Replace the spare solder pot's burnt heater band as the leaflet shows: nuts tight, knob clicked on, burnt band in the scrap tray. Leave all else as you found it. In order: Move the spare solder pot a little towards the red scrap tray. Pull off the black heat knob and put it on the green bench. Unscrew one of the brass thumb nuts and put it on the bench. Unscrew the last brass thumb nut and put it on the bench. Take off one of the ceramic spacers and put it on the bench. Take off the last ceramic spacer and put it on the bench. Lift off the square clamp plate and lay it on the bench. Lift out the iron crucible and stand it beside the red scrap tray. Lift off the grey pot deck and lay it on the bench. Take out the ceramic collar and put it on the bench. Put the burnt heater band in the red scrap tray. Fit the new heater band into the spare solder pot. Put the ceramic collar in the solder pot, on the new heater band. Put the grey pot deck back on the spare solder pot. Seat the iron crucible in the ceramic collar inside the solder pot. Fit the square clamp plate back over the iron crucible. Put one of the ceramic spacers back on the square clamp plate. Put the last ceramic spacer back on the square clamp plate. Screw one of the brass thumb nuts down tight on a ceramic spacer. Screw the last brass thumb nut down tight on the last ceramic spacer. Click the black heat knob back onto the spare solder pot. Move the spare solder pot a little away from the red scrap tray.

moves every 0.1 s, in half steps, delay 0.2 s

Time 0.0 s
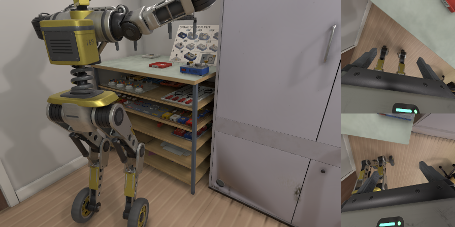C524 R513521526500600500597500474110e527481457 L431541583500600500597500474110e358489585

hold
B501500504
B502500515
B504500530
R499500502 B506500544
R498500503 L499500502 B507500556
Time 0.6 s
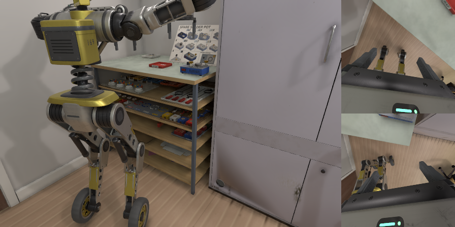C524 R513521528500600500597500476110e527481459 L429541583500600500597500476110e357489584

L497500500 B508501565
R499500502 L497500500 B509501572
B510501574
B510500574
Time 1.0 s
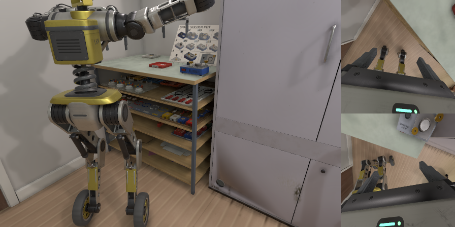C524 R503521551500600500600500494110e530481482 L411541589500600500600500494110e342489578

B510500570
B509501563
B507501553
B505500541
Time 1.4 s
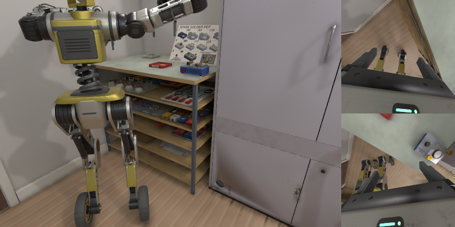C524 R490521572500600500599500513110e529481513 L392541593500600500599500513110e324489567

B503500527
R504500498 L503500500 B501500512
L503500500
hold
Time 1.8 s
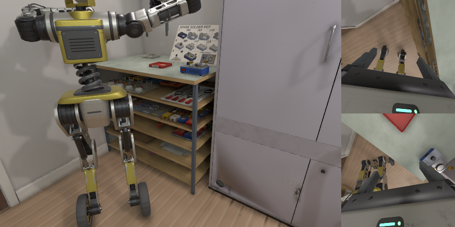C524 R478522585500600500597500526110e525481531 L378541593500600500597500526110e315489559

hold
hold
hold
hold
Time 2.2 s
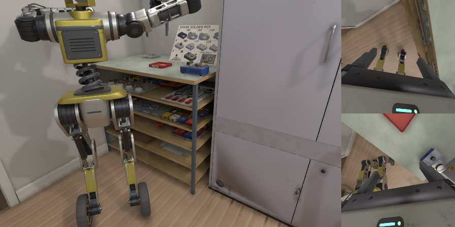C524 R478521585500600500597500526110e525481531 L379541593500600500597500526110e315489558

R521498493500542500460
R542500490500584500460e494466444
R555506485500602500460e487456430
R557514484500602500487
R557518484500600500500
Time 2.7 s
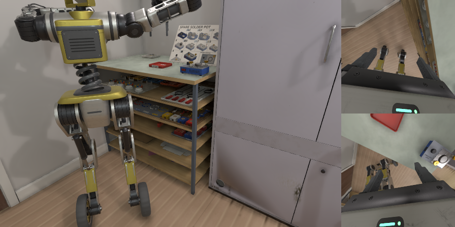C524 R483521584500600500600500496071e524478526 L378541593500600500597500526110e315489558

R557520484500600500500
R557522484500602500500
R557524484500602500500e473464463
R555524485498602499500
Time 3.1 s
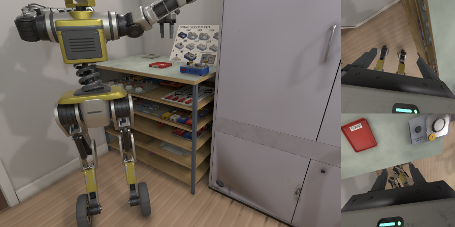C524 R495525580500600500571500429058e520470513 L378541593500600500597500526110e315489558

R555524485498602499500e489490478
R555526485501602498500e495500481
R557526487501600498500e501510480
R555526485498600499500e500504487
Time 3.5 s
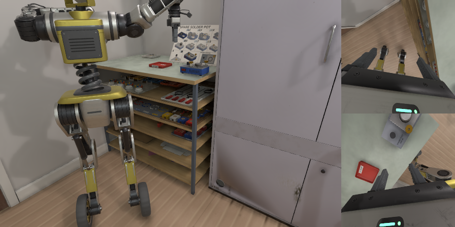C524 R507530577500600499503499400058e516465507 L378541593500600500597500526110e315489558

R552530486500602500500
R554530484500602500500
R554528484498602499500
R552530486498602499500
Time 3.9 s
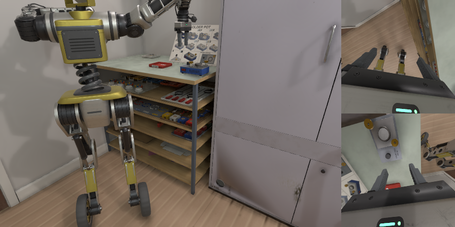C524 R518536574500600500434500425058e516465504 L378541593500600500597500526110e315489558

R552532486500602500500
R552532486501602498500
R551534487500602497500
R544536489498600499500
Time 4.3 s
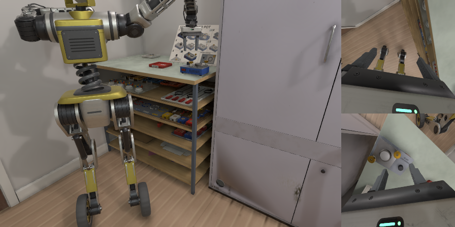C524 R528542571500600500402500481058e514461506 L378541593500600500597500526110e315489558

R536536490500594500500
R521524493500560500500
R507508498500522500500
R500500500
